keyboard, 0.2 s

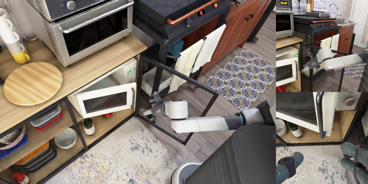R 103 883 551, -45 74 49, 74 0 67, 52, tips 0 -35 145, 12 34 146, -12 34 146. L 87 543 84, 25 7 97, 97 -1 -25, 126, tips 0 75 145, 12 -74 147, -12 -74 147. Camera 1093, 5 81 59, 100 -6 0

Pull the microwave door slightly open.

esc
